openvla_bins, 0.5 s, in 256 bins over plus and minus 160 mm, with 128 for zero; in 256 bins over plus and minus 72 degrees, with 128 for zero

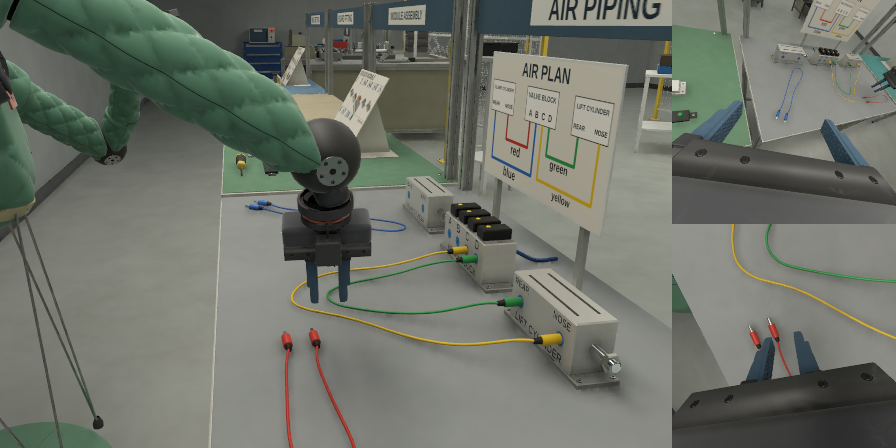R -10 93 808, 2 84 55, 100 -5 4, 28. L -352 -381 1474, 80 60 -11, -26 18 -95, 110. Camera 434, 0 -95 -32

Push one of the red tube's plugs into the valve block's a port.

116 143 123 137 115 128 65 128 128 128 128 128 128 255
